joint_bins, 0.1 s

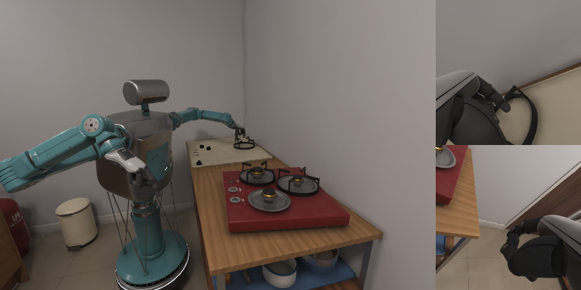R joints 124 102 -81 130 -97 85 -144, 403 -440 233, 0 0 -100, 99 -17 0, 0, tips 32 78 95, 29 110 121, 5 40 64. L joints 72 94 -65 107 43 -75 85, 471 620 117, 9 15 -98, -47 -87 -18, 39, tips 15 -10 124, 15 -84 125, 6 -43 74. Torso joints 196. Base. Camera 817 -869 529, -33 90 -29, 94 33 -5

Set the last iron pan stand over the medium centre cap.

128 128 128 128 128 128 128 0 128 128 128 128 128 128 128 128 128 126 127 128 116 128 130 129 104 128 128 128 128 128 128 128 128 128 128 128 128 128
